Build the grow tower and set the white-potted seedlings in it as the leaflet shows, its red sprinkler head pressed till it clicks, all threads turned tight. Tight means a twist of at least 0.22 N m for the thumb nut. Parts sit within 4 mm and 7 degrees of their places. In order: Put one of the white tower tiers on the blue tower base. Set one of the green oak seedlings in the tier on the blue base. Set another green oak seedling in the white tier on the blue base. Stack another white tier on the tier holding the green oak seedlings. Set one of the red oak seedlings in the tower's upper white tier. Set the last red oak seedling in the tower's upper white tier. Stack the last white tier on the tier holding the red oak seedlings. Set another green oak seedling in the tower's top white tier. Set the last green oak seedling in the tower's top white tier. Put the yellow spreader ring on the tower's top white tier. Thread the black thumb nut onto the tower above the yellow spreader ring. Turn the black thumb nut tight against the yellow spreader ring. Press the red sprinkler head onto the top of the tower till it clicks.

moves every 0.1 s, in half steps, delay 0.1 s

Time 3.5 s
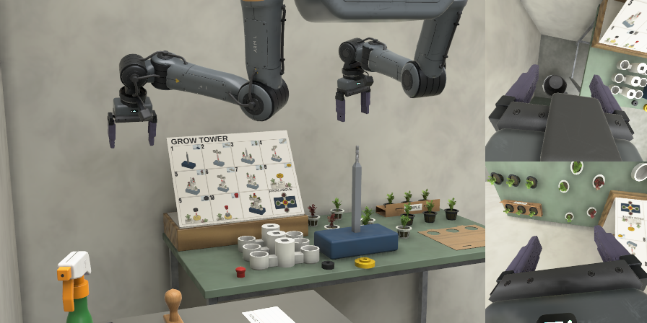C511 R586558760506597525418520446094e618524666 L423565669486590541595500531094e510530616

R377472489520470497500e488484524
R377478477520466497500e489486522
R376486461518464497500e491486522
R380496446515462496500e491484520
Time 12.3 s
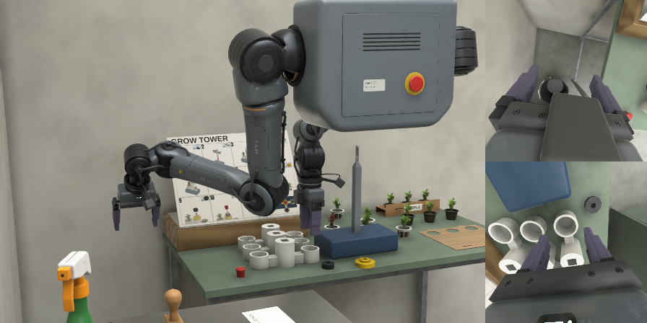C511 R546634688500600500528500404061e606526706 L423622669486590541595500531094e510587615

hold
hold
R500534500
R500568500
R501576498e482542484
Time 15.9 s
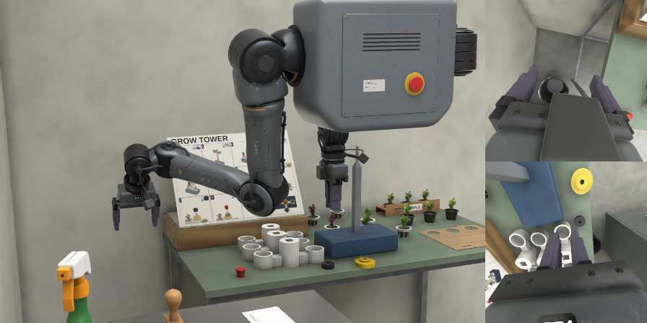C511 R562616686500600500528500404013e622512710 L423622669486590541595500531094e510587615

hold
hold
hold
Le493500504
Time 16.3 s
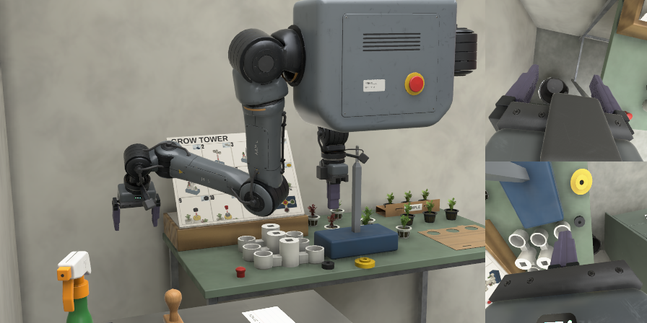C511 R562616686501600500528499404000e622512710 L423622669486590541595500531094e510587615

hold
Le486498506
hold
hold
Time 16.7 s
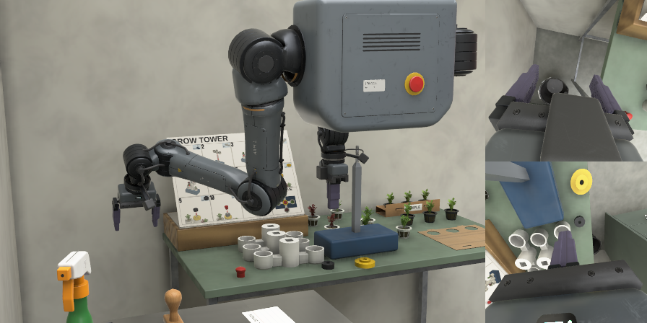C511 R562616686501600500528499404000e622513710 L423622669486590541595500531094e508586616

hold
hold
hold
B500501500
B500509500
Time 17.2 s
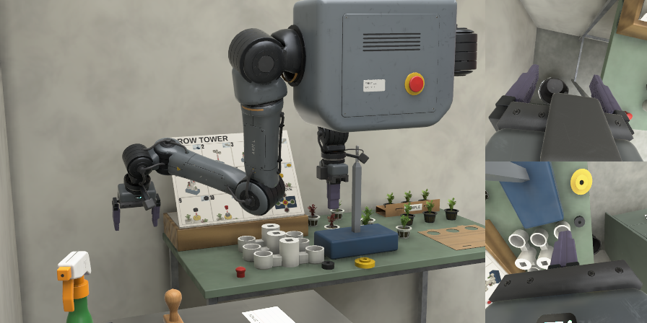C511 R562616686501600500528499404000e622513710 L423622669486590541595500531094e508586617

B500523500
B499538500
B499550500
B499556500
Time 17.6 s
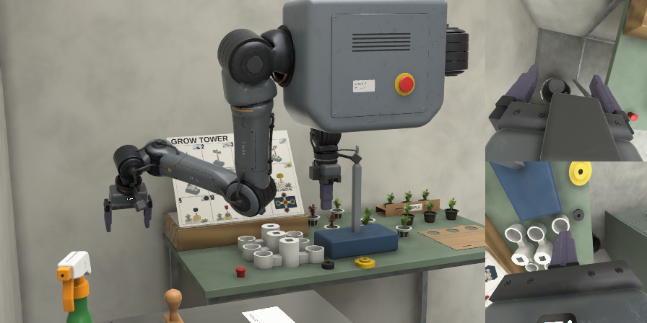C511 R554616683501600500528499404000e614513707 L415622666487590541595500531094e499586614

B499556500
B499552500
B500545500
B500532500
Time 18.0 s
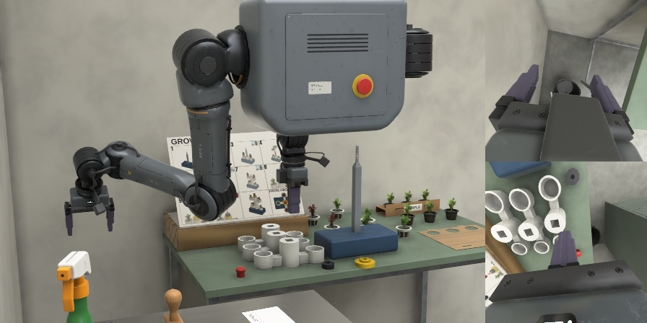C511 R531616675500600500528499404000e590513699 L392621658486590541595500531094e476586606

B500517500
hold
hold
hold
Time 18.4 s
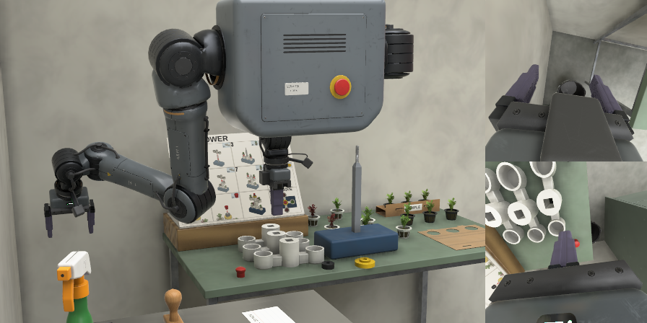C511 R522616672501600500528499404000e581513696 L383621655487590541595500531094e467586603

hold
hold
hold
hold
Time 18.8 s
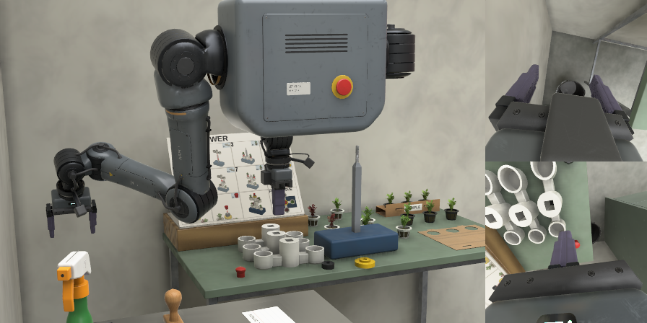C511 R522616672501600500528499404000e582513696 L383622655486590541595500531094e468586603

R491502516500480500540
R482506532500458500540
R480508540500444500540
R480508540500434500540
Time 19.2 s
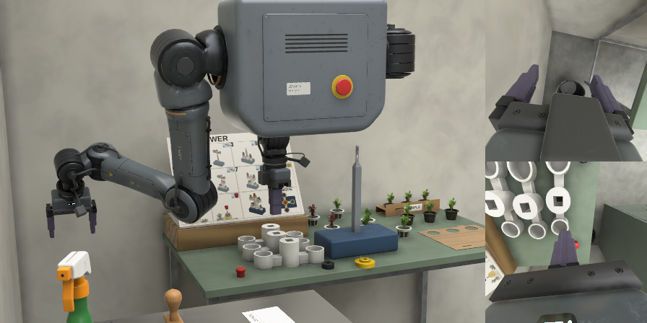C511 R520617677501600500547499412000e581512696 L383622655486590541595500531094e468586603

R481506536500432500540e477480500
R483506530499432502538e475478499
R484506526499432502500e480482498
R486506525500432500500
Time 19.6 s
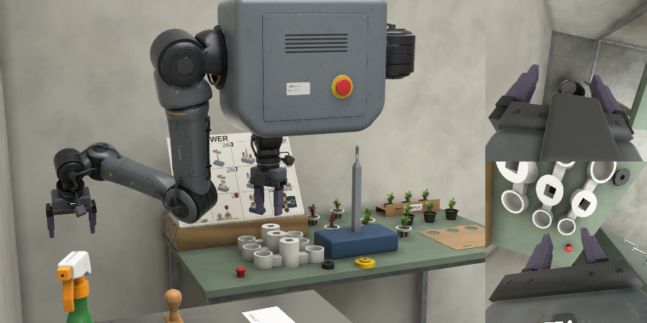C511 R515619685500600499588499452060e575507696 L383622655486590541595500531094e468586603

R487506521500432500500
R488506519500432500500
R487506521501432502500
R490508520499432502500e494504500
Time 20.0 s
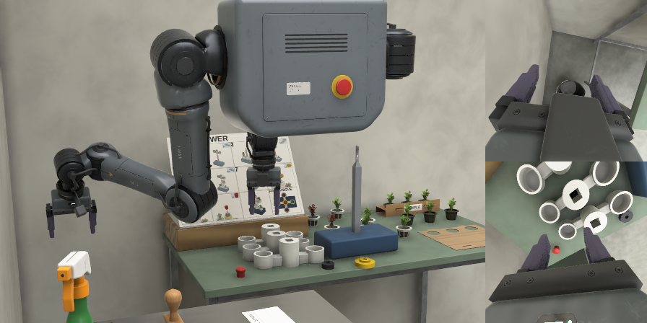C511 R513620689501600500600499496060e571506696 L383622655486590541595500531094e468586603

R490508518500432500500e492508500
R490508518500432500500e482496497
R490508520500432500500
R489510522500432500500e484498499
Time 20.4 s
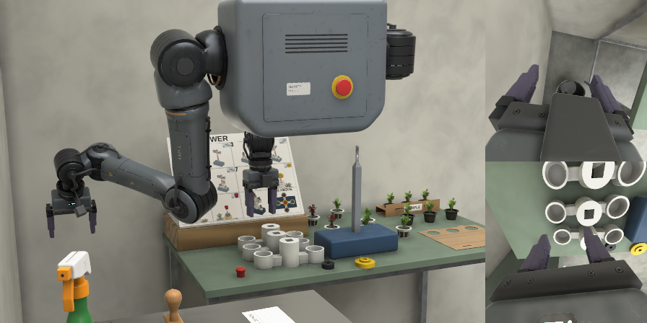C511 R511622693500600500589500546060e568505695 L383622655486590541595500531094e468587603

R488514526500432500500e485510500
R485518529499432502500e486516498
R482520532499432502500e484522497
R480520538502432501500e483526495
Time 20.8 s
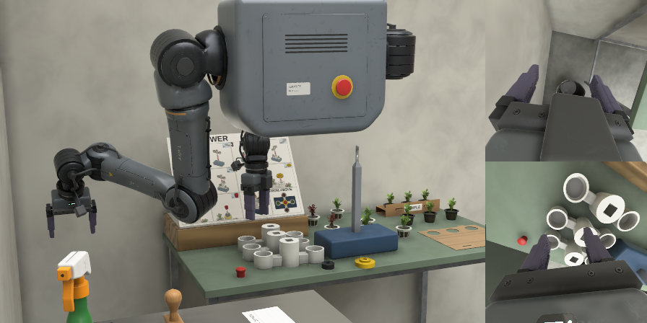C511 R508626699500600499554501584060e564507695 L383622655486590541595500531094e468586603

R480522540502432501500e475526495
R480524540500432500500e478530491
R479524542500436500500e478534489
R482524540500442500500e474532488
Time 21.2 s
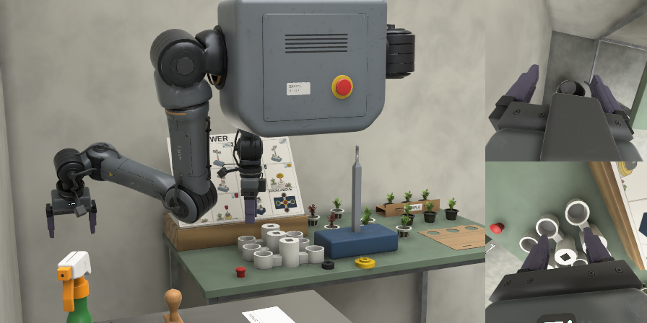C511 R503630708500600500506500600060e560513693 L383622655486590541595500531094e468586603

R485520531500452500500e476526489
R489512522502466501500e490520493
R494506513502482501500
hold
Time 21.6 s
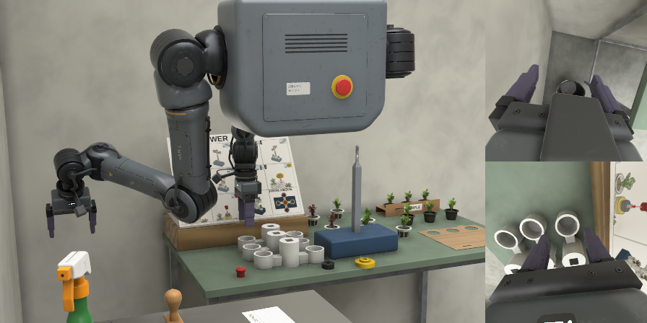C511 R500634714500600500474500597060e555519691 L383622655486590541595500531094e468586603

hold
hold
hold
R502534501
R502568501
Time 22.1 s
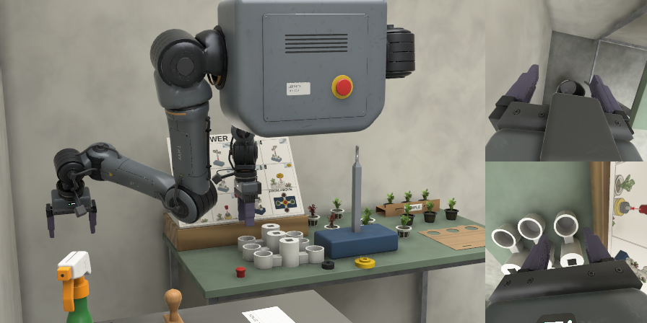C511 R500635715500600500473500596060e555519691 L383622655486590541595500531094e468586603

R499578496e482570476
R499568498e485566475
R500554500
R499536502
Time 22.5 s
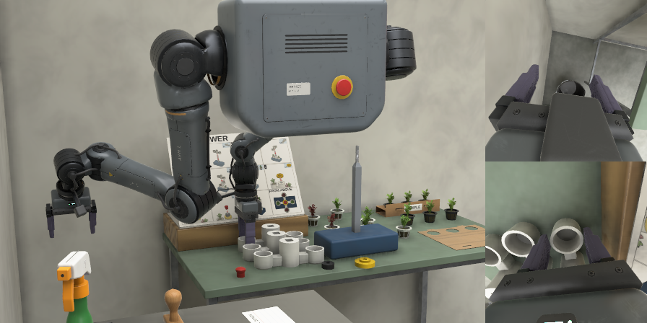C511 R500651714500600500474500596060e551533686 L383622655486590541595500531094e468587603

R500518500
hold
hold
R499500502500500500460
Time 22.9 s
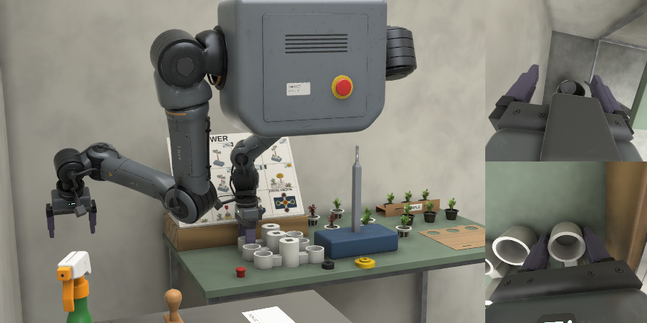C511 R500654714500600500473500596060e549537683 L383622655486590541595500531094e468587603

R498500499500500500460
R500500500500500500460
R500500500
R500500500500502500460
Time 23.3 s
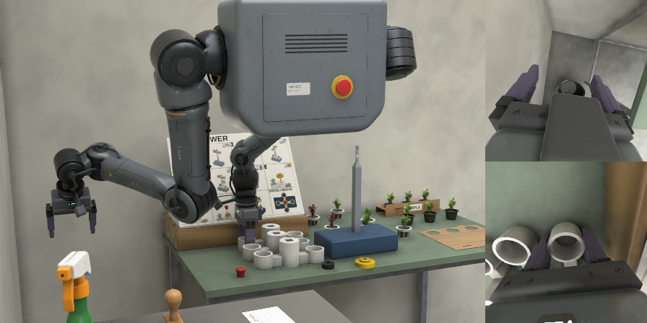C511 R500654715500600500473500596053e549537683 L383622655486590541595500531094e468587603

R500500500500500500490
R500500500500500500490
R500500500500500500490
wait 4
R504468501
R510432503
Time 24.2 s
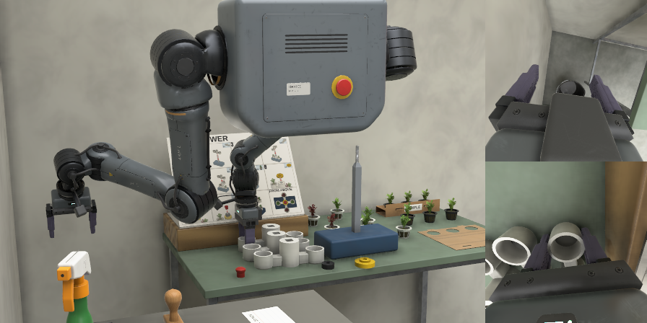C511 R500654714500600500474500596053e549537683 L383622655486590541595500531094e468587603

R525408514
R544400515498498499500
R556398516
R561398518498498499500
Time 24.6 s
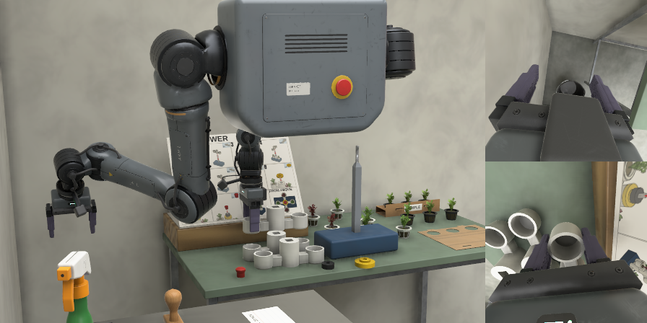C511 R506636716500600500473500596053e560522692 L383622655487590541595500531094e468587603

R564400517
R565402513500496500500
R569404508
R570404504499498498500
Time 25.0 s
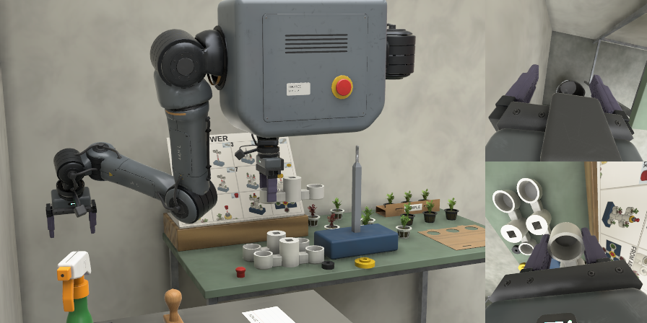C511 R519615720499600500471499596053e578505697 L383622655487590541595500531094e468587603

R570404502499498498500
R569406500
R573406494498498499500
R574408491e576442470
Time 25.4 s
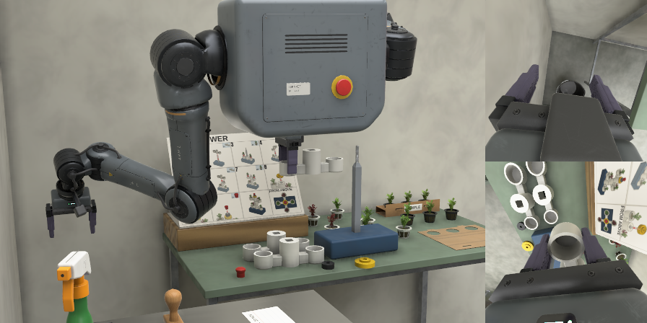C511 R535593720500600500470500595053e596492694 L383622655487590541595500531094e468587603

R576414483499498498500
R580420476501496498500
R580436461
R576456447
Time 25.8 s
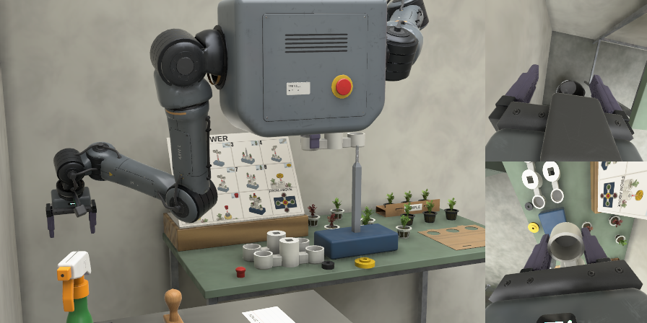C511 R554572715499600501468499595053e620480684 L383622655487590541595500531094e468586603

R560482445
R539500451
R519506472
hold
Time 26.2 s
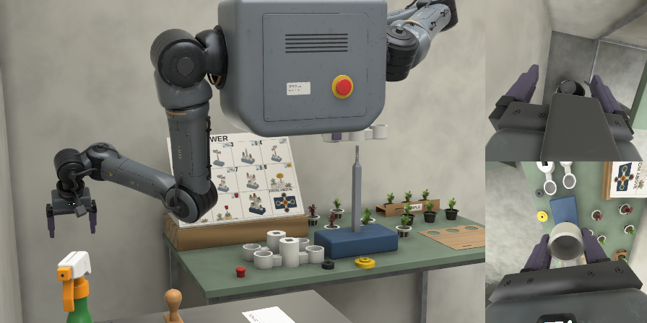C511 R564569705500600500468499595053e630481678 L383622655487590541595500531094e468586603

hold
hold
R500538500
R500572500e489524516
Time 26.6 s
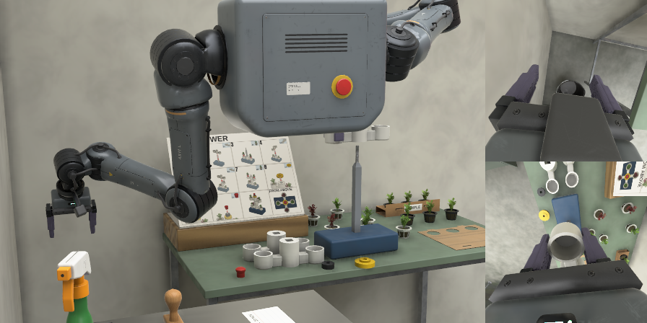C511 R565569704500600500468500595053e631482678 L383622655486590541595500531094e468586603

R501576498e487522515
R500558500500498500500e492522512
R500544500e493520510
R500536500
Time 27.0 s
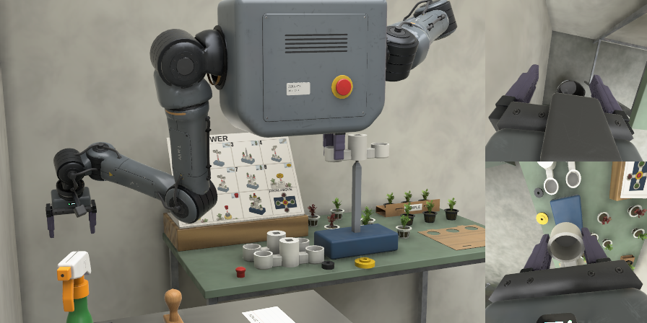C511 R565584704500600500467500594053e629487681 L383622655486590541595500531094e468586603

R500538500
R500548500
R500572500e492542514
R500596500e491566516
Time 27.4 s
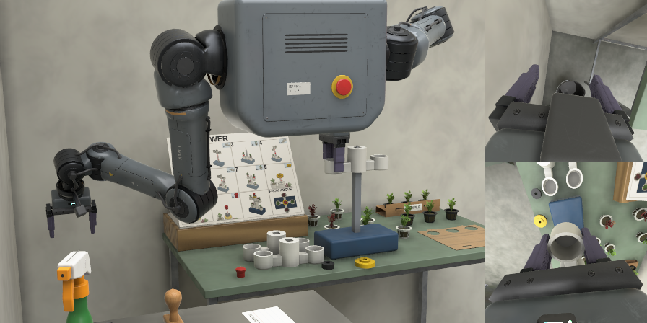C511 R565594704500600499467500594053e627491683 L383622655486590541595500531094e468586603

R500608500e492580514
R500610500
R500608500
R500602500
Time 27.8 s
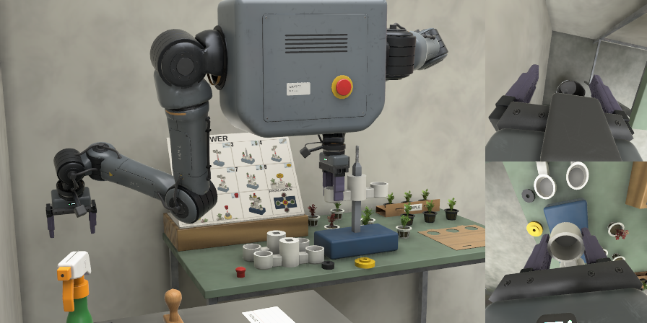C511 R565620704500600499467501594053e622510687 L383622655486590541595500531094e468586603

R500586500
R500564500e490548499
R500542500e497540495
R500526500500502500513e496518499
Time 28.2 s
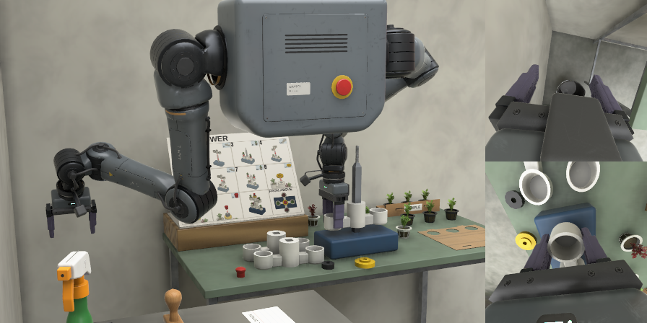C511 R565636704500600500467500594053e619518688 L383622655486590541595500531094e468586603

R499512502e496506501
hold
R500500500
hold
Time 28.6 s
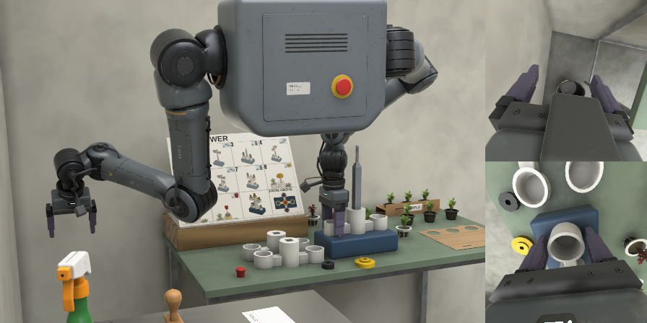C511 R565639704500600500467500595066e619521687 L383622655486590541595500531094e468586603

R500500500
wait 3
R500464500
R499430502500504500500
R497428510500520500500
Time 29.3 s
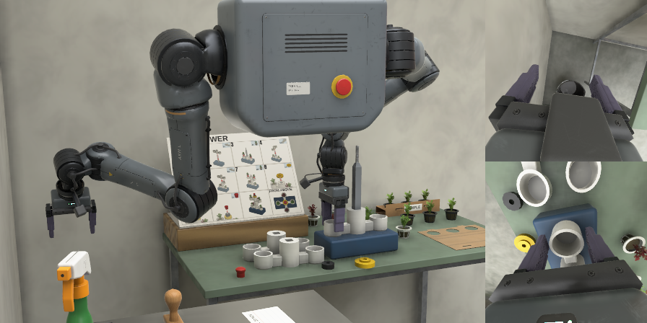C511 R565634704500600500468500595066e620520687 L383622655486590541595500531094e468586603

R494444515500540500500
R488456519500558500500
R487466523500568500500
R490472528500570500500
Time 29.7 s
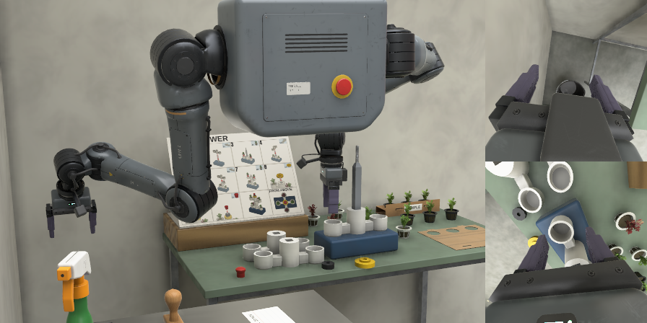C511 R563622707500600500502500600066e623514686 L383622655487590541595500531094e468586603

R495476532498572499500
R504480543498572499500e493496504
R517484555501572498500e498492501
R542492571501570498500
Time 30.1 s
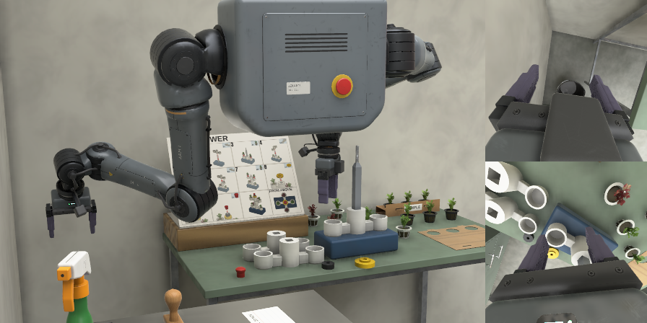C511 R563617716500600499554501584066e621514687 L383622655486590541595500531094e468586603

R564504581500570500500
R583520579500570500500
R592534569500570500500
R593544559502568499500
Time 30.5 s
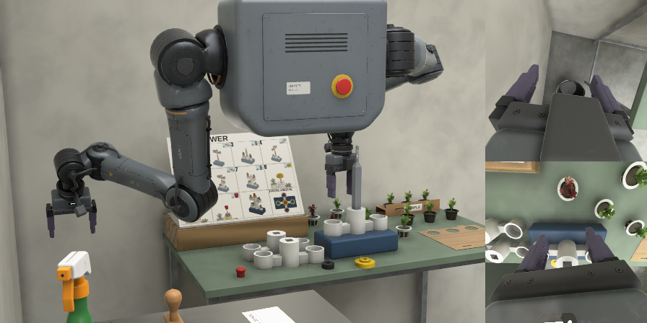C511 R578619733500600499589501545066e622515686 L383622655486590541595500531094e468586603

R590546554502564499500
R573538542500552500500
R554528529500538500500
R527516514502520499500
